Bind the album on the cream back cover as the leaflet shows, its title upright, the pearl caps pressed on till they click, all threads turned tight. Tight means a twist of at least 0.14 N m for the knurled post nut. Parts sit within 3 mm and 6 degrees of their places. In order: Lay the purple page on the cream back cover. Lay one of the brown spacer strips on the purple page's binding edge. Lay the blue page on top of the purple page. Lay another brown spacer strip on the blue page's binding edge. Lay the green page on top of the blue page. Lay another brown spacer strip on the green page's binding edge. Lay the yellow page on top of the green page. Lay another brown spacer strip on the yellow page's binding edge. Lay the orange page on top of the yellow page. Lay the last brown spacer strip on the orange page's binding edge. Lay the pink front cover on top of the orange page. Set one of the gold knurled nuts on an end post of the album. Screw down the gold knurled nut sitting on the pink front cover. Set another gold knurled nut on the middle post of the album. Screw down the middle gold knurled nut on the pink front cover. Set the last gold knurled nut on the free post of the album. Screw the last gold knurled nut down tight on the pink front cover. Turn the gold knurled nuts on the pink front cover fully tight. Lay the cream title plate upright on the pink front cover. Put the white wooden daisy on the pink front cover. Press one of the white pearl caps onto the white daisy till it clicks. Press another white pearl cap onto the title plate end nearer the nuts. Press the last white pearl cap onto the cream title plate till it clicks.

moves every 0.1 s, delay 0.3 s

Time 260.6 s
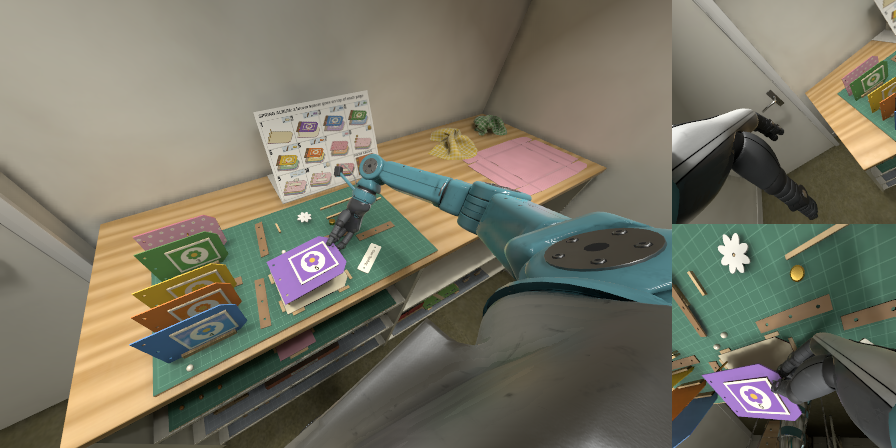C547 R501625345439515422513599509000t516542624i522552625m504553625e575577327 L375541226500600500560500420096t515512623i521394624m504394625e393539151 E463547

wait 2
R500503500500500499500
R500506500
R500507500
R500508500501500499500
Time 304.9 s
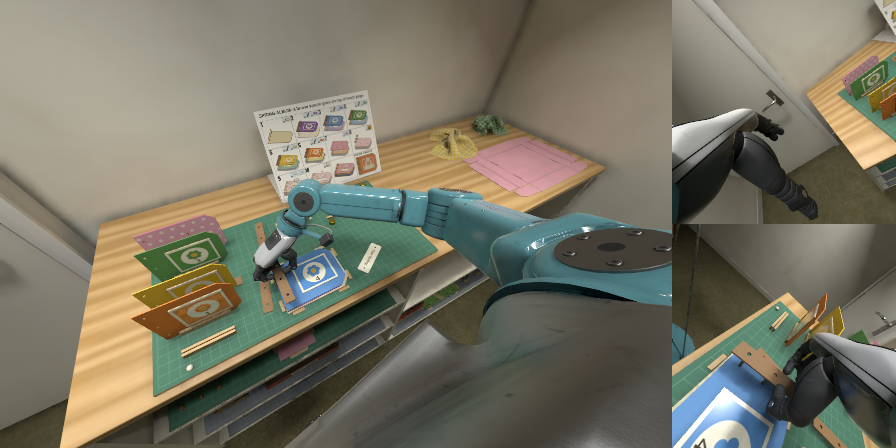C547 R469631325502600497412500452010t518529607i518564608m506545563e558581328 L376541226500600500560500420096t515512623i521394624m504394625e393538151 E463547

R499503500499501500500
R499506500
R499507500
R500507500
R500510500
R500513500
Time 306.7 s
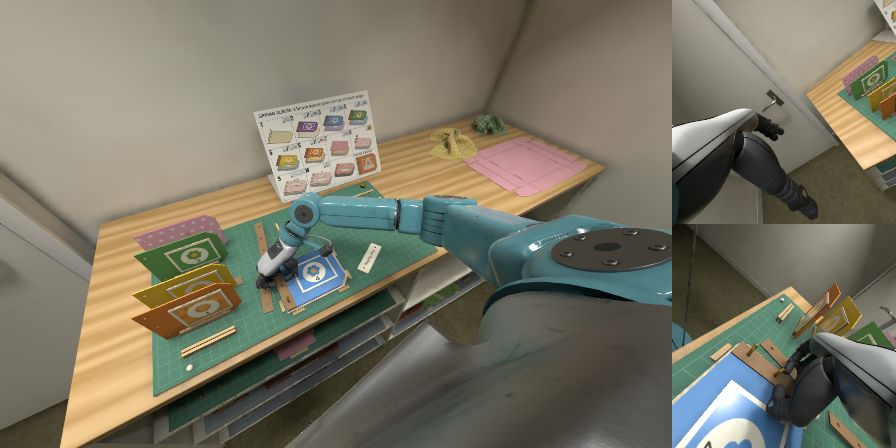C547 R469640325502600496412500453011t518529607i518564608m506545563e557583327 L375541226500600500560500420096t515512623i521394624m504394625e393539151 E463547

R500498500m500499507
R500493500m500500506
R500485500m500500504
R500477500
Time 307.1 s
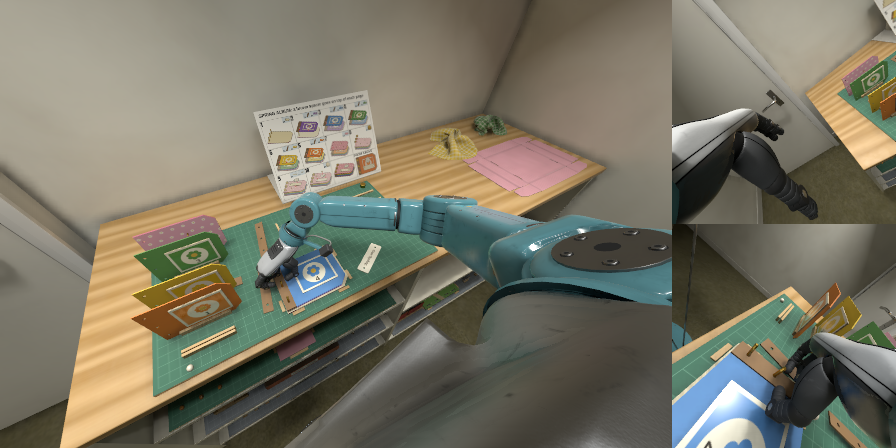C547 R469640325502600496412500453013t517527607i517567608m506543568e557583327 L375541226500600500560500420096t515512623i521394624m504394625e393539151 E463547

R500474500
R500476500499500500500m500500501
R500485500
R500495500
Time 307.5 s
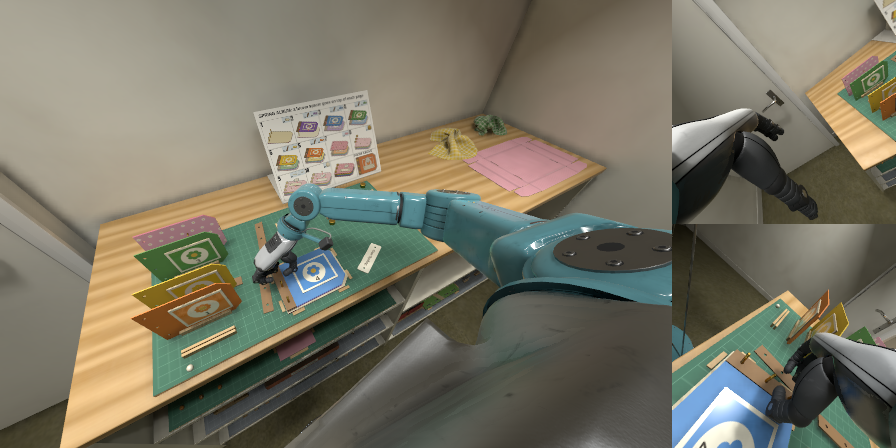C547 R469634325502600496412500453013t517527607i517567608m506543573e557581328 L375541226500600500560500420096t515512623i521394624m504394625e393539151 E463547

hold
hold
hold
Rt500499501i500501502m500500501
Rt501494509i499509511m499501512
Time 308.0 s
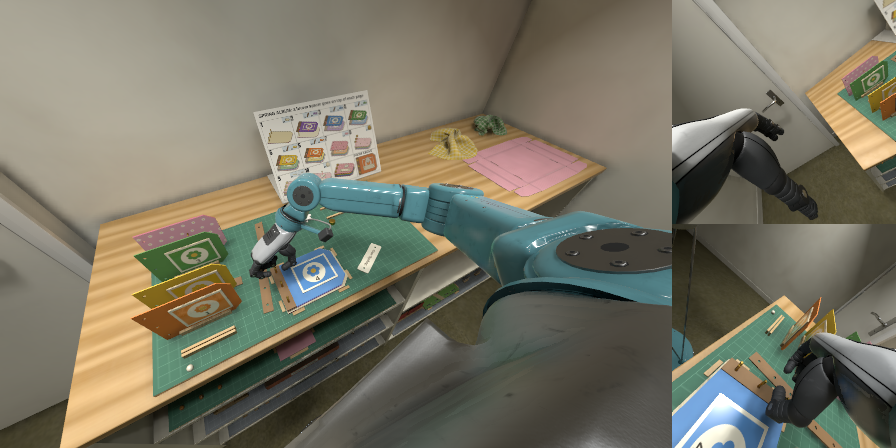C547 R469628325502600495411499453013t517527607i517567608m506543574e558579329 L375541226500600500560500420096t515512623i521394624m504394625e393539151 E463547

Rt500480517i500523517m498512533
Rt499470515i503530512m498542546
Rt500471507i504523504m499554536
Rt499480500i504511500m500543515
Rt498491499i502507499m500526502
Rt498496499
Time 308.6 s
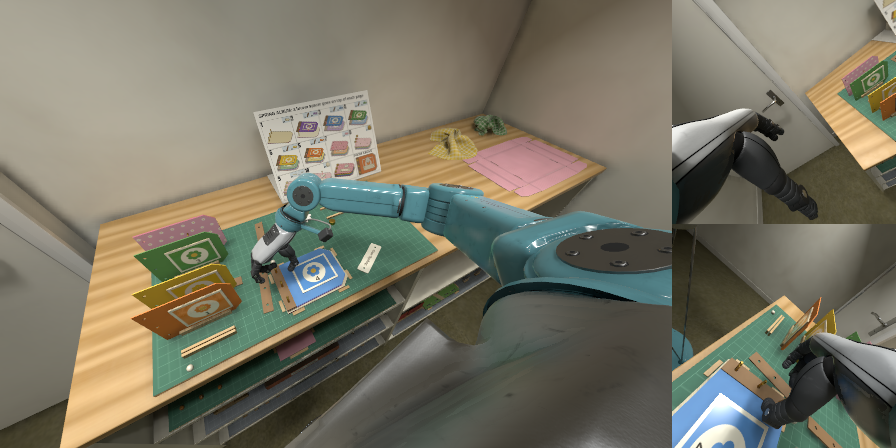C547 R469628325502600495412499453051t517508623i517591625m504557610e558579329 L375541226500600500560500420096t515512623i521394624m504394625e393539151 E463547

hold
R498499502498503501500t499506501i500491501m500492500
R494497506494508502500t500512501i500488501m500489500
R491496509490512503500t500511501i500488501m500489500
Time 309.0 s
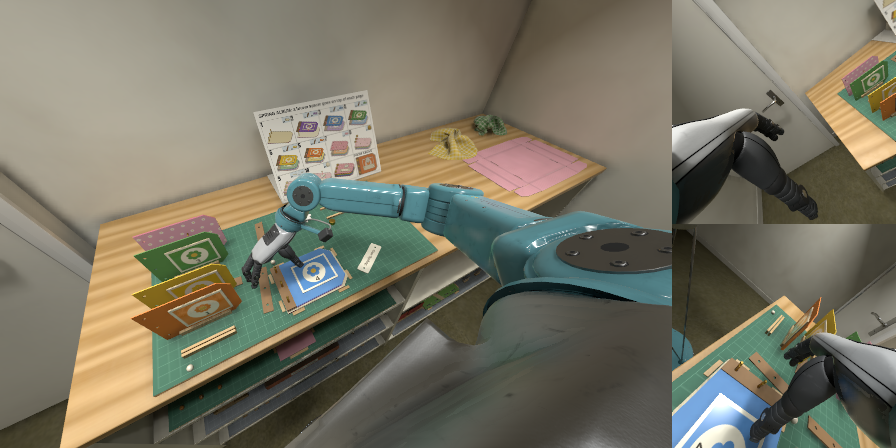C547 R469628325502600495412499453096t516488623i521606624m504604626e558579329 L375541226500600500560500420096t515512623i521394624m504394625e393539151 E463547

R489496509489513503500t500512500i500489500m500489500
R489496509489513503500t500512500i500489500m500488500
R490496509489514504500t500512500i500490500m500488500
R491496510489514504500t500511500i500489500m500488500
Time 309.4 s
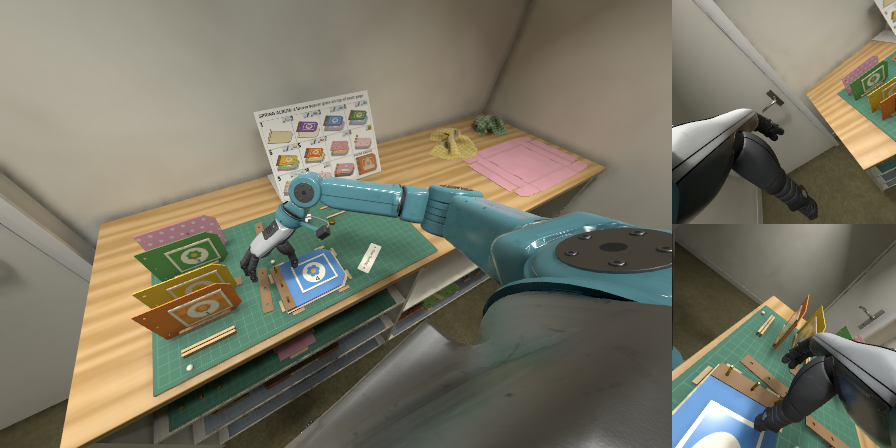C547 R466627327498599487407494463080t516499624i521594626m504595626e558580329 L375541226500600500560500420096t515512623i521394624m504394625e393539151 E463547

R491497509489513503500t500510500i500489500m500488500
R490497509490513504500t500510500i500488500m500487500
R490498508490513504500t500509500i500487500m500487500
R491498508489514503500t500510500i500494500m500494500
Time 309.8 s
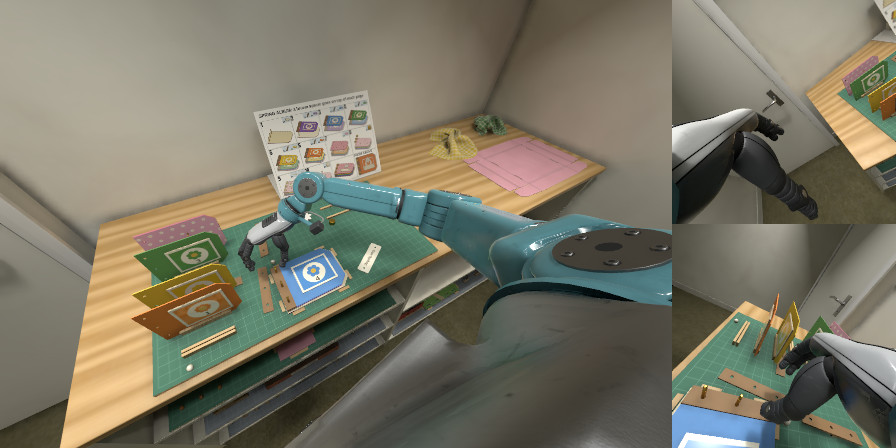C547 R462625330489595472403484484052t515513625i521580626m504580626e557582328 L375541226500600500560500420096t515512623i521394624m504394625e393539151 E463547

R491497508489514503500t500511500i500493500m500494500
R491498508489513504500t500507498i500492498m500496498
R491498508489513504500t500501500i500497500m500497500
R491498508489514504500t500501500i500498500m500499500
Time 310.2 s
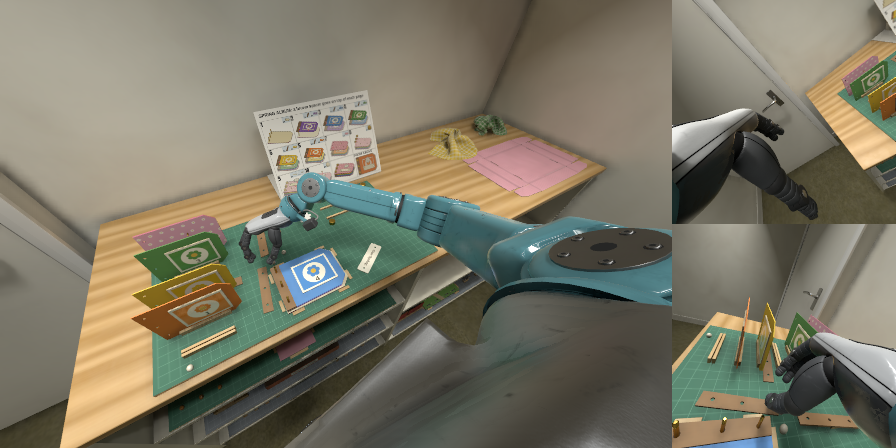C547 R457623333478589460402479506026t515524625i521565626m504565626e557584326 L375541226500600500560500420096t515512623i521394624m504394625e393539151 E463547

R492499507490514504500t501513497i500492498m500496499
R491498507490513504500t500501500i500501500m500500499
R491498507489513503500t499498500m500501500e500502498
R491498507489513503500t499495502
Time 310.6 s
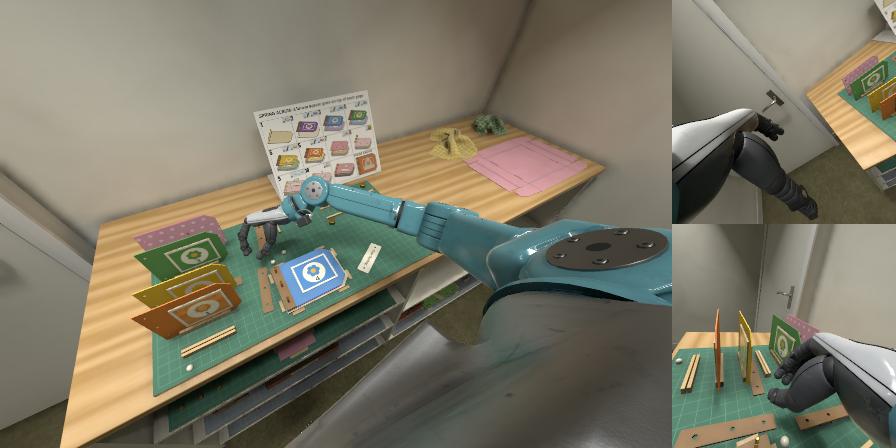C547 R453622337465580452407477529016t515530624i521561626m504561625e557587324 L375541226500600500560500420096t515512623i521394624m504394625e393539151 E463547

R491498508489514504500t500498501
R491498507489514504500
R491498507489513504500
R490498507489513504500
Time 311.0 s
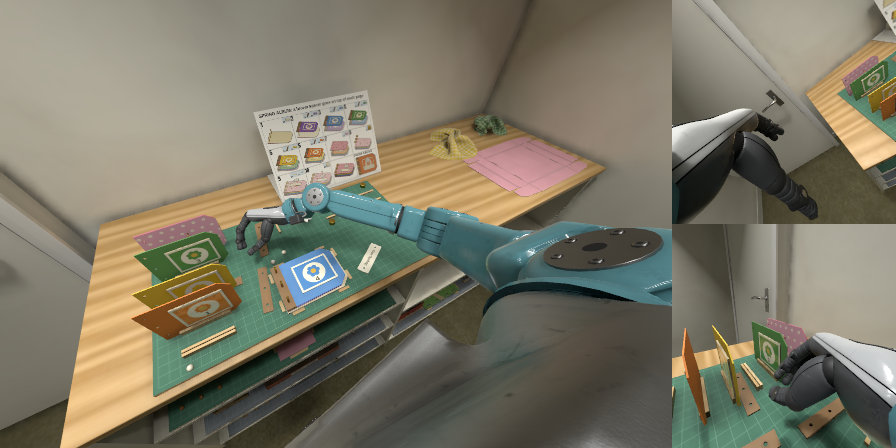C547 R448621339451570448416479550013t515533624i521561625m504561625e557589323 L375541226500600500560500420096t515512623i521394624m504394625e393539151 E463547

R490498508490514503500
R489498508490514503500
R488497508489513503500
R487497508489513504500
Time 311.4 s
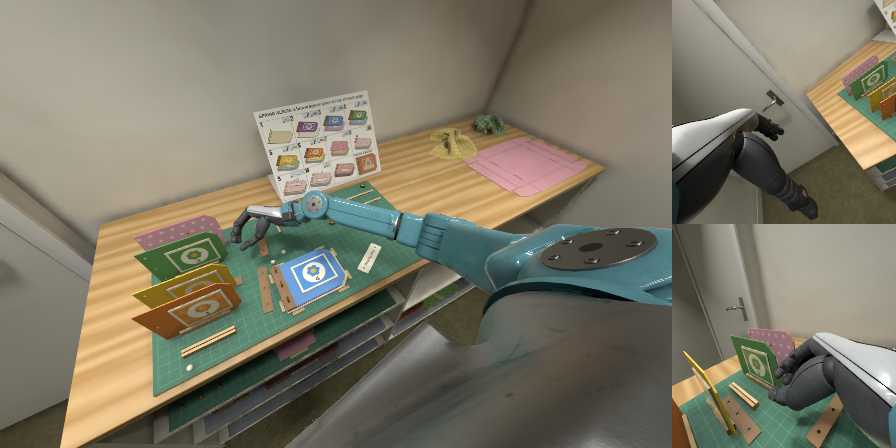C547 R444619343437558448429484569014t515532624i521561625m504561625e556591321 L375541226500600500560500420096t515512623i521394624m504394625e393539151 E463547

R487496508490513504500
R491497507492510503500
R496499504496505501500
hold
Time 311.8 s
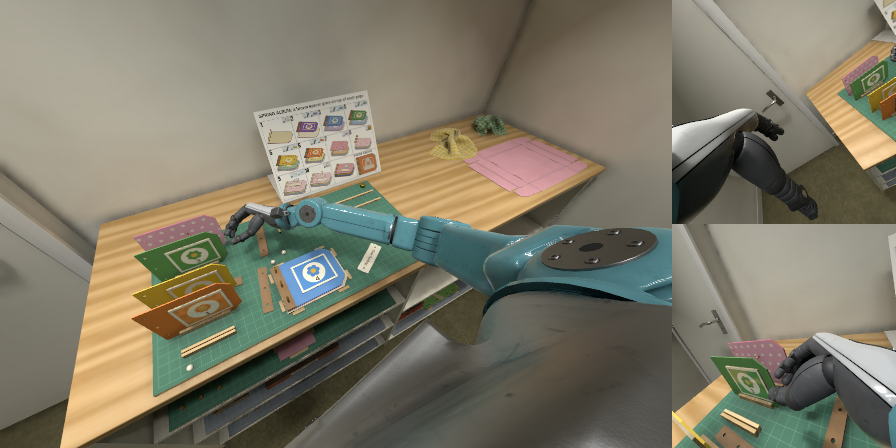C547 R438618346425547454445494583014t515532624i521561625m504561625e554592320 L375541226500600500560500420096t515512623i521394624m504394625e393539151 E463547

hold
hold
hold
hold
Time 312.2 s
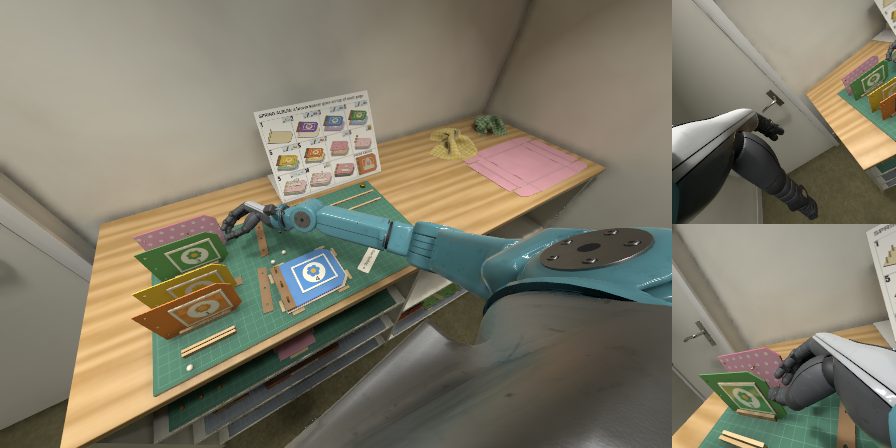C547 R436617349420542458453499588014t515532624i521561625m504561625e552594318 L375541226500600500560500420096t515512623i521394624m504394625e393539151 E463547

R494502496
R489505492501500500500
R487506491
R489506494
R490505495
R491504496
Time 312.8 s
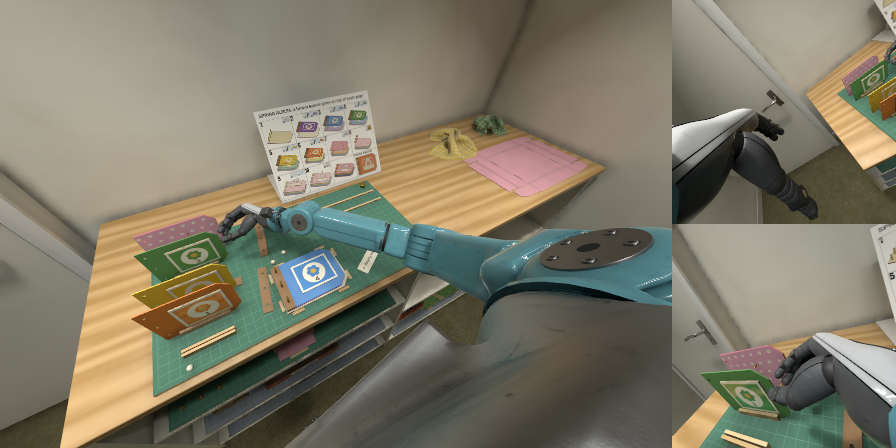C547 R434617347420542458453498588014t515532624i521561625m504561625e550595317 L375541226500600500560500420096t515512623i521394624m504394625e393539150 E463547

R495503498
hold
hold
Rt500504500i500497500m500498500
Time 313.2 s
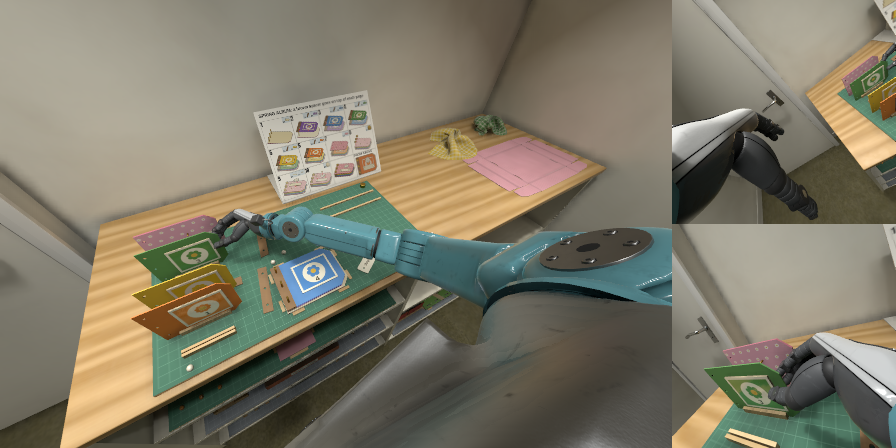C547 R429620344420542458453498588014t515532624i521561625m504561625e546596315 L375541226500600500560500420096t515512623i521394624m504394625e393539151 E463547

Rt500506500i500495500m500496500
Ri500494500m500496500
Rt500505500i500494500m500496500
Rt500505500i500494500m500496500
Rt500505500i500495500m500495500
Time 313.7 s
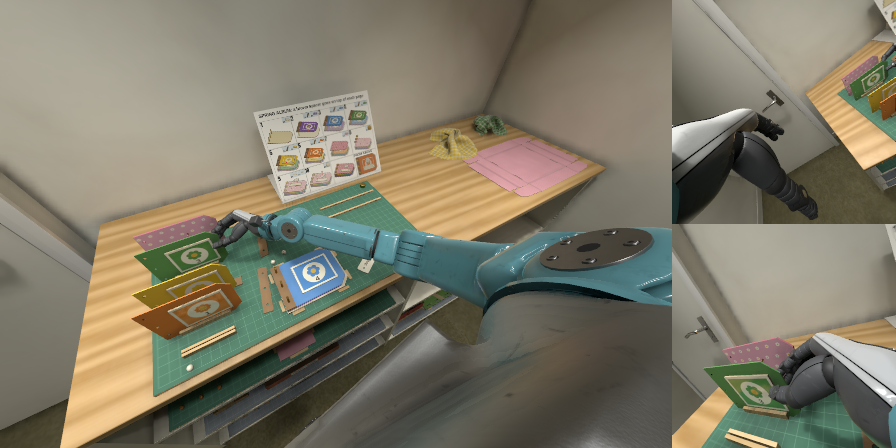C547 R428620344420542458453498588009t515535625i521559626m504559625e545596315 L375541226500600500560500420096t515512623i521394624m504394625e393539151 E463547

R500498500t500501500i500498499m500495500
R501489500t500508497i500493497m500499499
R505479502t502522490i499485493m500495496e508496506
R519475510498500500500t505534483i498478489m501491494e520490512
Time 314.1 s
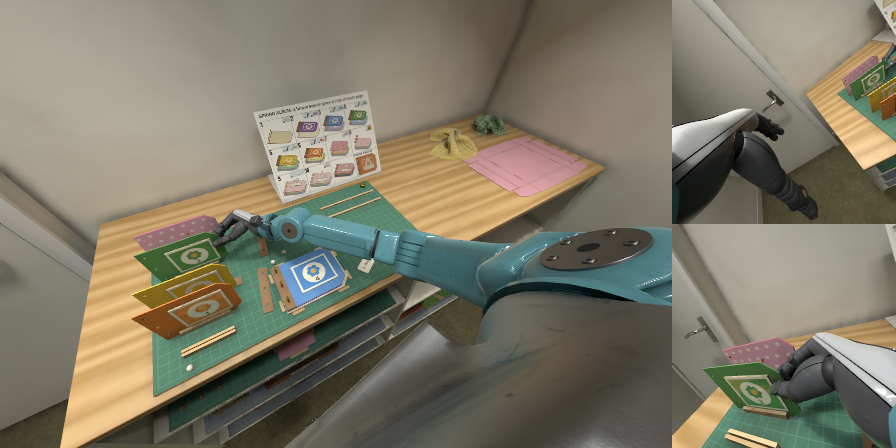C547 R428620344420542458453498588000t515540625i521554627m504554625e545596315 L375541226500600500560500420096t515512623i521394624m504394625e393539150 E463547

R535474519497500499500t507536480i497476487m501490494
R547477526496500498500m500491495
R547484525495500497500t507535481m500490495
R545485526495500497500t508534482m500488495
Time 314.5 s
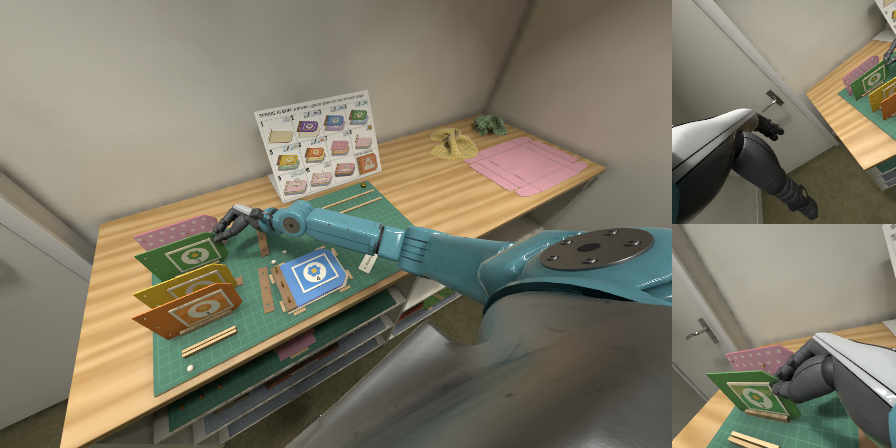C548 R430616344420543458453499588000t513541624i522552626m504553624e549595317 L376541226500600500560500420096t515512623i521394624m504394625e394538150 E463547

R545486524495500497500m501488494
R544489520492500496500
R540493514489500494500
R532497506486501492500
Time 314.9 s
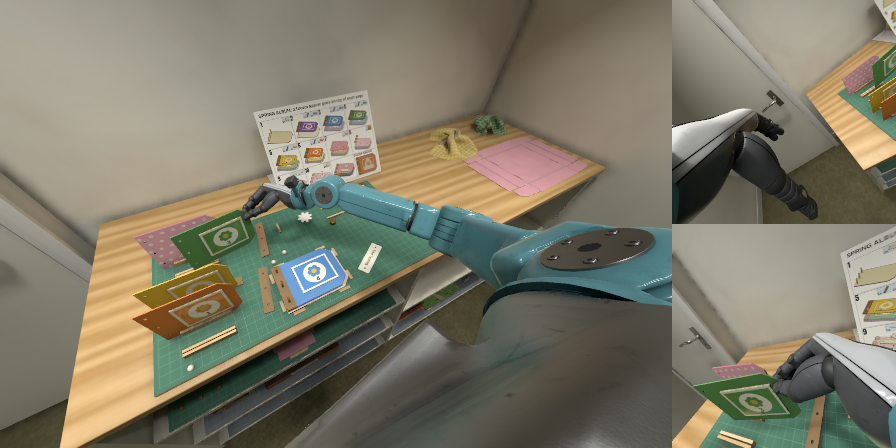C548 R451607356422543455454507588000t513542624i521551626m504554625e565587323 L375542226500600500560500420096t515512623i521394624m504394625e393539150 E463547

R525501500485501490500
R520503496484501490500
R517504494484501490500
R515505493484501490500t509534481i497476487
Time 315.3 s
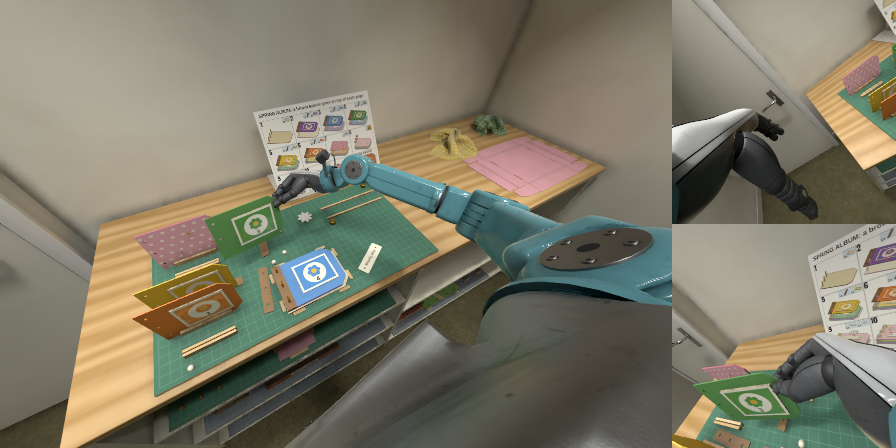C547 R468603362425542450456524586000t513542624i521551626m503554625e576580325 L375541226500600500560500420096t515512623i521394624m504394625e393539150 E463547

R515506492484501490500
R515507491484500490500
R515507492485500490500
R515507492484501490500
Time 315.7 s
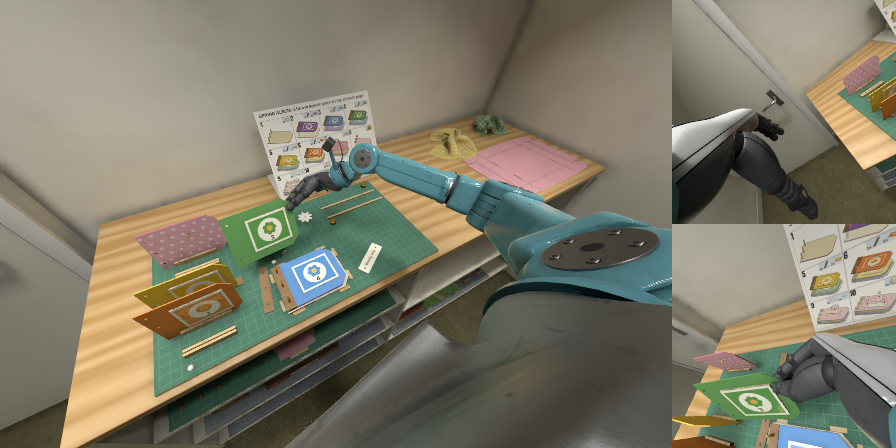C547 R476605360430540441463550578000t513542624i521551626m503554625e579575326 L375541226500600500560500420096t515512623i521394624m504394625e393539150 E463547

R515508492484501490500t510534481
R515509492484501491500
R514510492484501491500
R514511491484501490500
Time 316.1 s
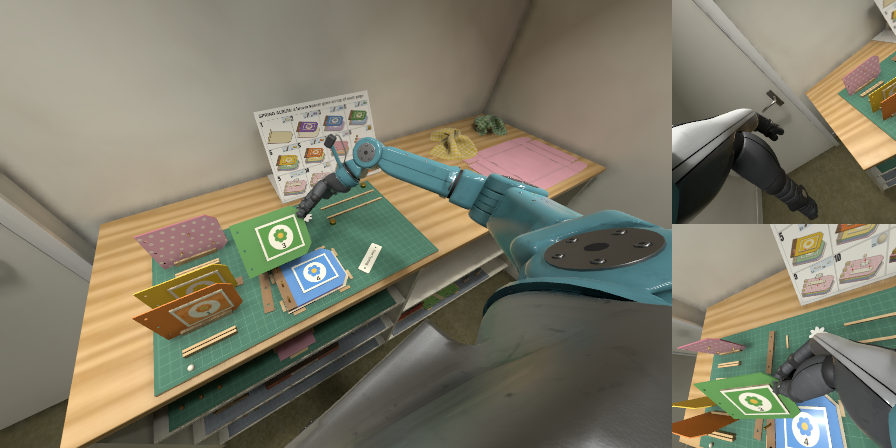C547 R483608356435535433473571564000t513542624i521551626m503554625e580573327 L375541226500600500560500420096t515512623i521394624m504394625e393539150 E463547

R514512491485501490500
R515514491484501490500
R516515492484500490500
R515515491484500490500
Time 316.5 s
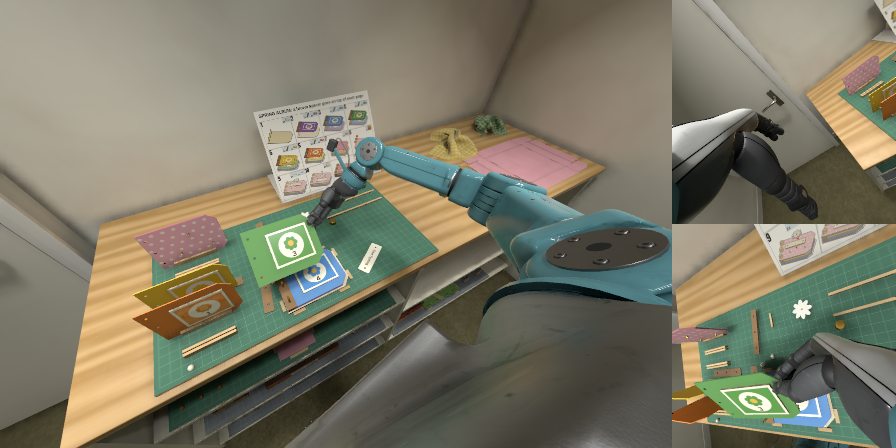C547 R489612352438527427485588546000t514542624i522551626m504554625e579573328 L375541226500600500560500420096t515512623i521394624m504394625e393539150 E463547

R514515491485501490500
R514515491485501491500
R513514492486501492500t511535481
R508509495492500495500
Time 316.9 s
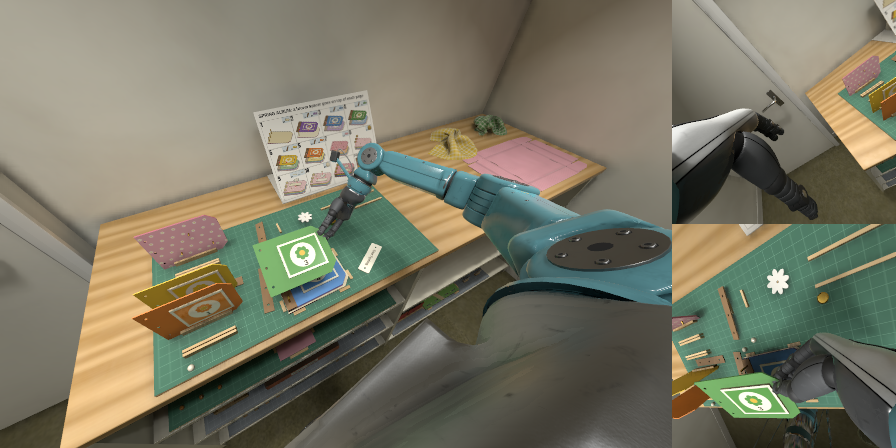C547 R496617348440518422499597524000t514542624i522551626m504554625e577574328 L375541226500600500560500420096t515512623i521394624m504394625e393539150 E463547

hold
hold
R500500500500500500500
Rt510535481i497475486m501487493
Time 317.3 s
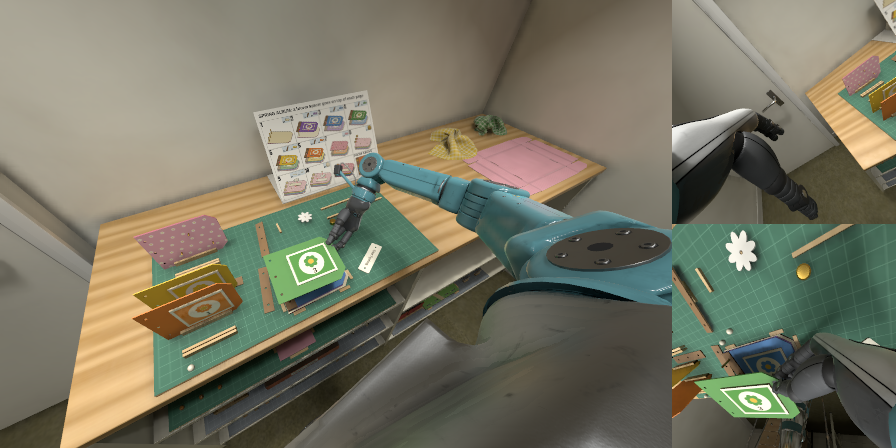C547 R501622345441511420510599506000t514542624i522551626m504554625e574576328 L375541226500600500560500420096t515512623i521394624m504394625e393539150 E463547

Rt511535481
hold
Rm503489494
Rt511535481
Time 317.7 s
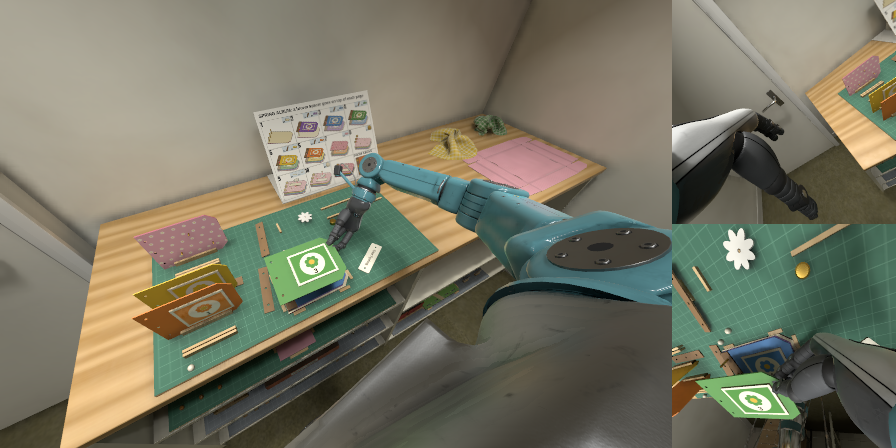C547 R501623345441511420511599505000t514542624i521552626m502553624e574576328 L375541226500600500560500420096t515512623i521394624m504394625e393539150 E463547

hold
hold
hold
hold
hold
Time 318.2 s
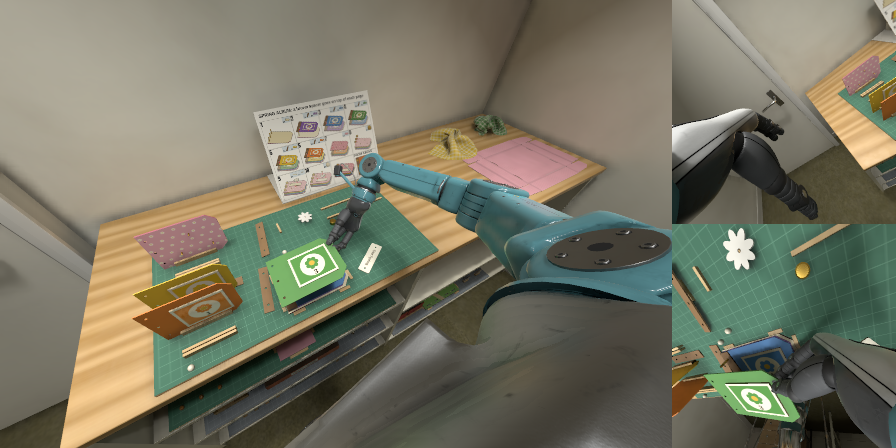C547 R501623345441511420510599506000t515542624i521552626m502553624e574576328 L375541226500600500560500420096t515512623i521394624m504394625e393539151 E463547

R499503505500499499500
R499506509501499498500
R498508510501498498500
R499507509
R499504505501499499500
hold
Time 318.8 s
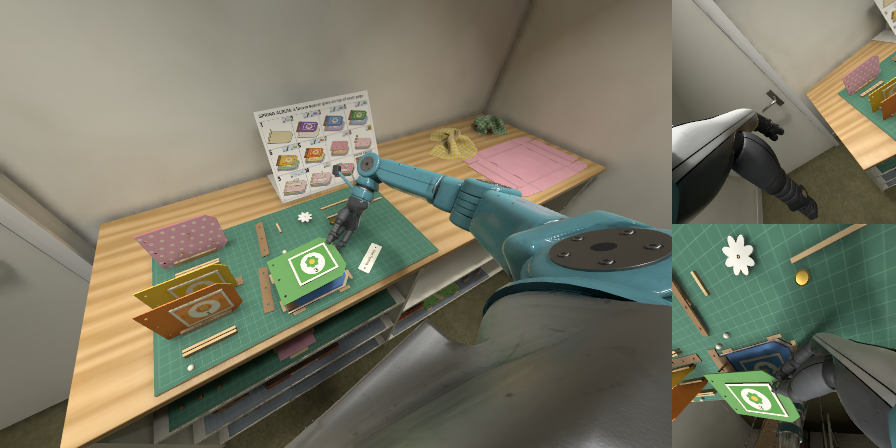C547 R501624347442512420512599506000t515542624i521552626m502553624e571576328 L375541226500600500560500420096t515512623i521394624m504394625e393539151 E463547

hold
hold
hold
R500502500
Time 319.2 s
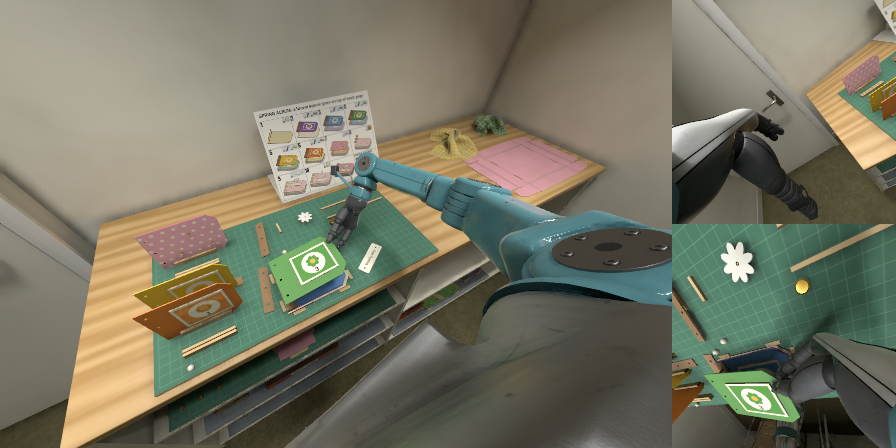C547 R500626349443514419513599508000t515542624i521552626m502553624e568576329 L375541226500600500560500420096t515512623i521394624m504394625e393539151 E463547

R500505500501501500500
R500507500
R501507500501500500500
R500509500503499498500
R499509500506499495500e503496501
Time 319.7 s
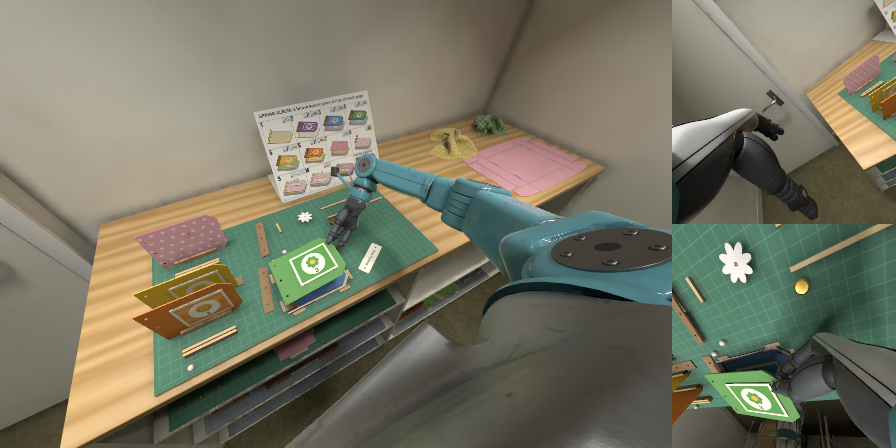C547 R500627349443515419513599508000t515542624i521552626m502553624e568577329 L375541226500600500560500420096t515512623i521394624m504394625e393539151 E463547

R499506499510500493500
R500503500513500491500
R500502499514499490500
R499502500514499491500
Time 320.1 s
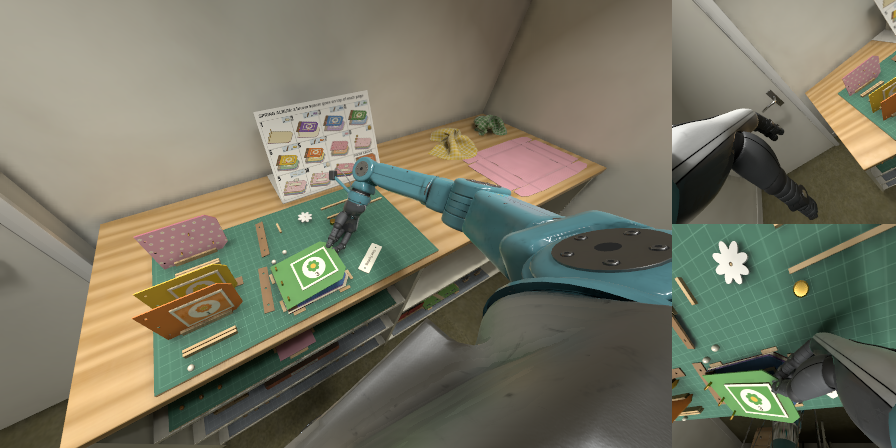C547 R500631349444522420518597515000t515542624i521552626m502553624e568577329 L376541226500600500560500420096t515512623i521394624m504394625e393539150 E463547

R499503499513499491500
R500502499512499492500
R500501500508500496500
hold
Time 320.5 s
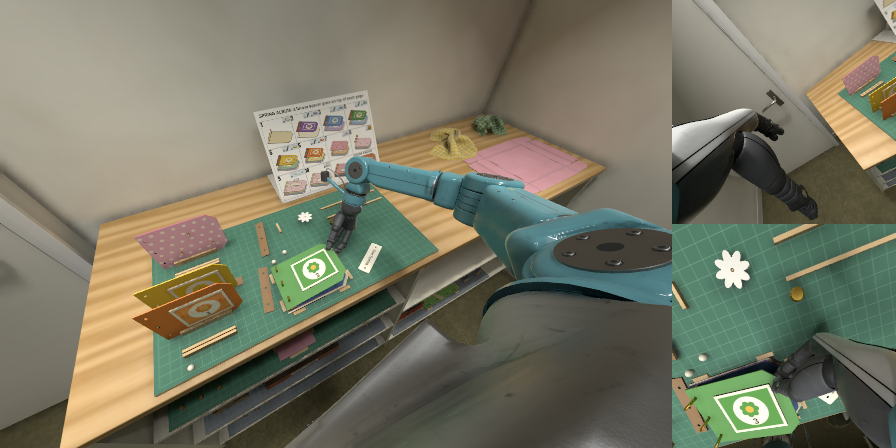C547 R500633349450545426530589534000t515542624i521552626m502553625e572574330 L375541226500600500560500420096t515512623i521394624m504394625e393539151 E463547

hold
hold
R500500500500500499500t505518493i498486494m501494497
R500499500t501500500i500499500m500499500
R500499501501500499500t500499500i501501500m500501500
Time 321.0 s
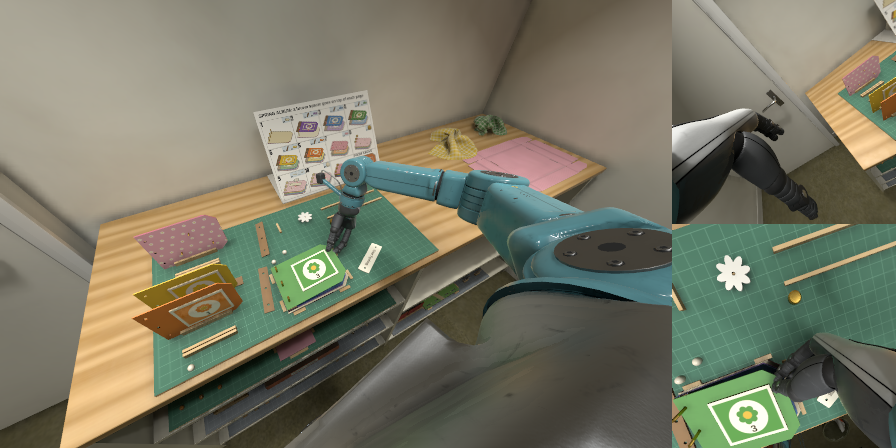C547 R500634349452554430534584542000t515542624i521553626m502554625e574572330 L375541226500600500560500420096t515512623i521394624m504394625e393539151 E463547

R502499502t501498500i501501500
R504499504t501499499i500501499m500502499
R507500506t501498499i500502499m500502499
R508500507t500497500i500503500m500503500
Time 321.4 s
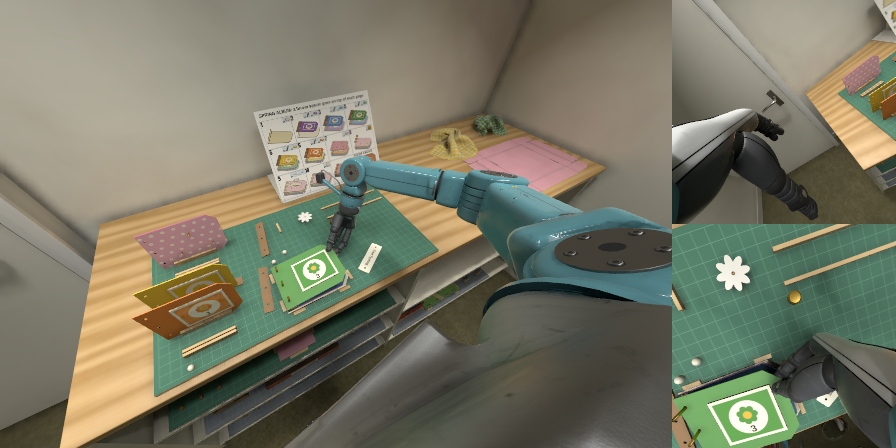C547 R500633349453554430535584542000t514541624i521555627m502555626e573572330 L376541226500600500560500420096t515512623i521394624m504394625e393539151 E463547

R508499507501498501500i500503500m500501500
R506495506503492503500
R503491505505487505500i500500499m501499500
R501489503506484506500i500499499m502499500
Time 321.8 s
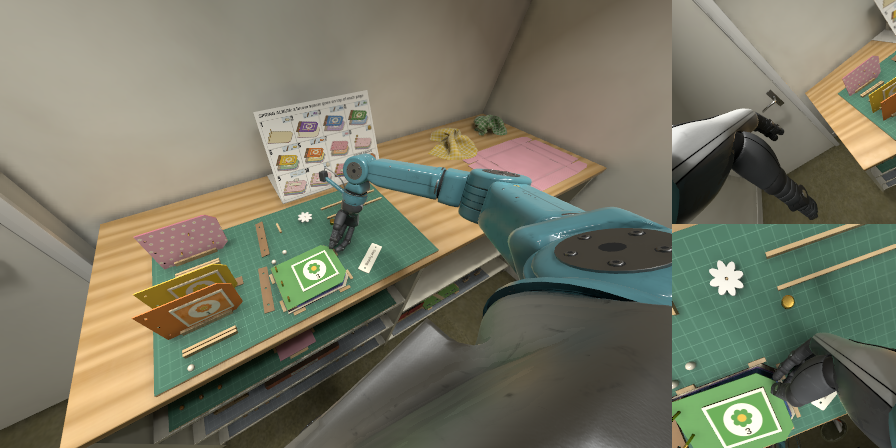C547 R503633351453554430535584542004t515538624i521558626m502558625e574572330 L375541226500600500560500420096t515512623i521394624m504394625e393539151 E463547

R501488502507483506500
R501488502507483506500i500499500
R501489502506484506500
R500489502506484507500
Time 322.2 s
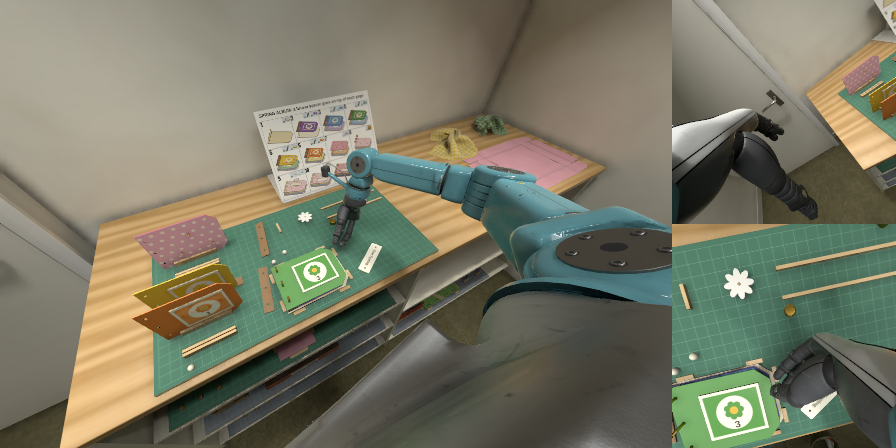C547 R505630353461556427522583552006t515537624i521558625m503557625e575570330 L375541226500600500560500420096t515512623i521394624m504394625e393539151 E463547

R500488502507484507500
R501488502507484506500
R501488501506484506500
R501489501506484506500
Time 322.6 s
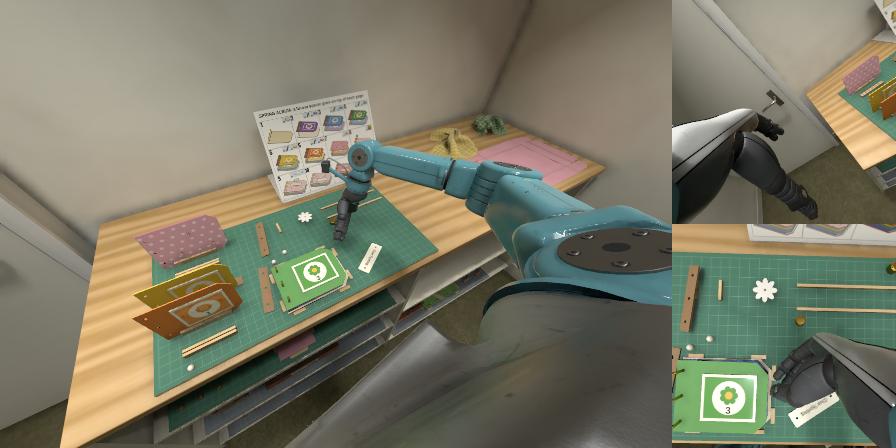C547 R506626354474561425500578563006t515537624i521558625m504557625e577568330 L375541226500600500560500420096t515512623i521394624m504394625e393539151 E463547

R501490501505486505500
R500494501503492503500
hold
hold
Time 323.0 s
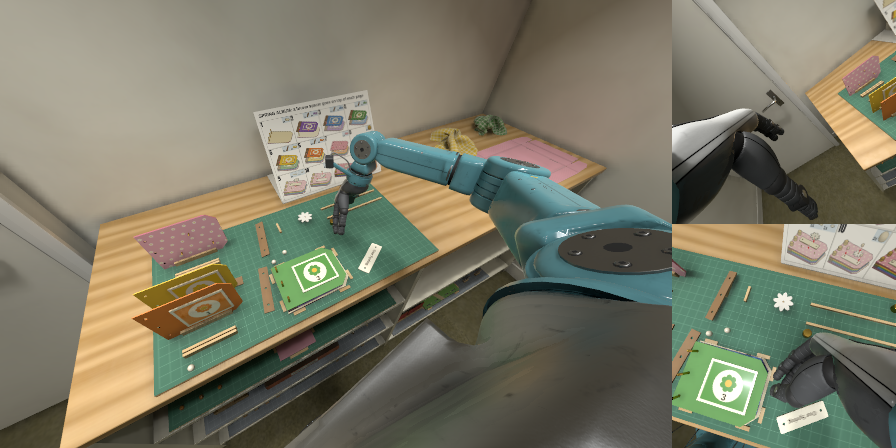C547 R507621355486566426477570568006t515537624i521557625m504557625e578566331 L375541226500600500560500420096t515512623i521394624m504394625e393539151 E463547

R500500500500500500500
hold
R500499500 L500503500
Re502500502 L500508501e498510502
Re504505504 L499513501e497516504
Re504509504 L499515501e496520505
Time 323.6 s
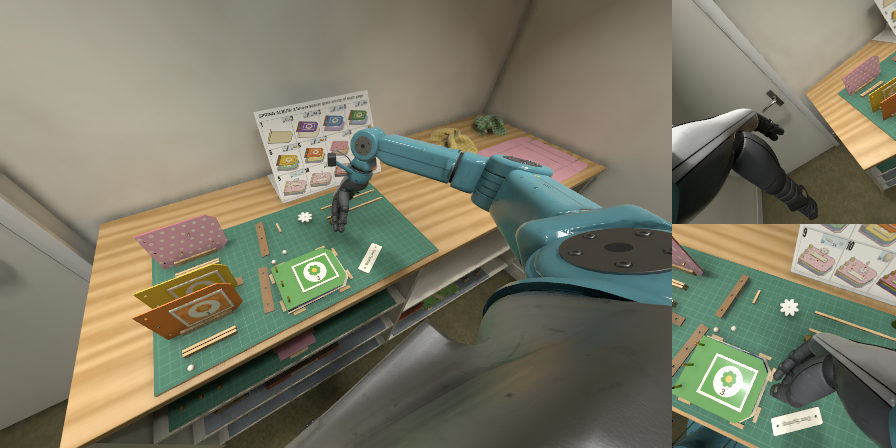C547 R507619355490568427470568568006t515537624i521557625m504557625e579566331 L375541226500600500560500420096t515512623i521394624m504394625e393539151 E463547

Re503511504 L500517500e496522506
Re503511503 L500516500e495523506
Re502511503 L500516499e495523507
R500500500e501509503 L500512500e496519506
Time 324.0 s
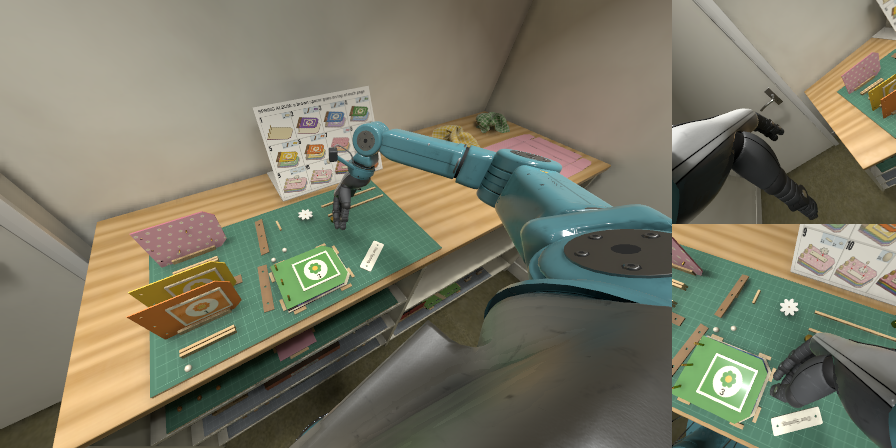C547 R508615354490568428471568568006t515537624i521557625m504557625e580564331 L376542226500600500560500420096t515512623i521394624m504394625e393541151 E463547

R500501500e501507502 L501509499e497514505
Le498508503
hold
hold
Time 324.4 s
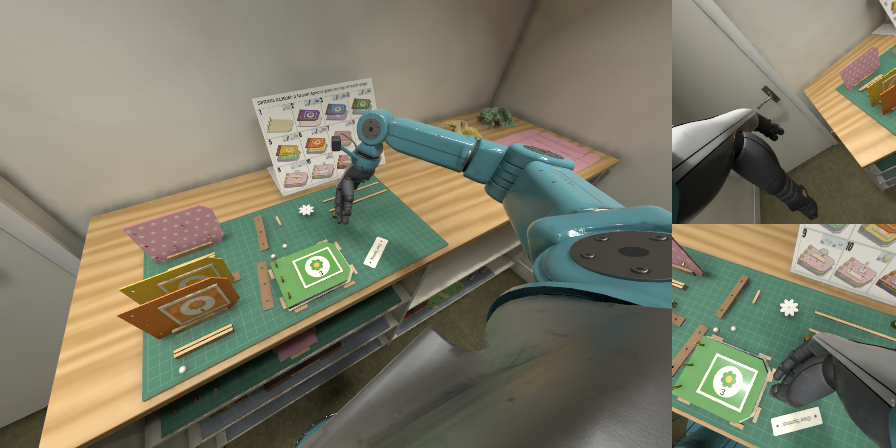C547 R509608352490568428471568568006t515537624i521557625m504557625e583561330 L378541223500600500560500420096t515512623i521394624m504394625e393543151 E463547

hold
hold
hold
Rt500495501i500506502m501498499
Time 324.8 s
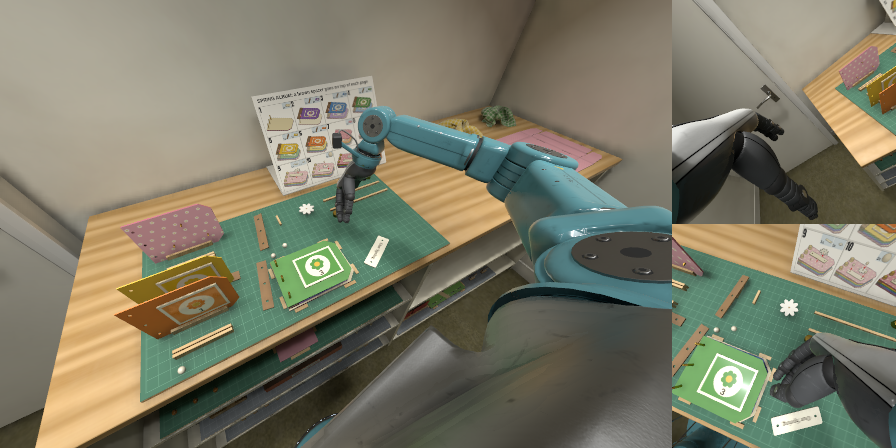C547 R510606351490568428471568568006t515537624i521557625m504557625e583561330 L378541223500600500560500420096t515512623i521394624m504394625e392544152 E463547

Rt500482503i499521503m501489487
Rt500465502i497536501m502483468
Rt501461499i496539497m502490459
Rt501469495i495527495m501498468
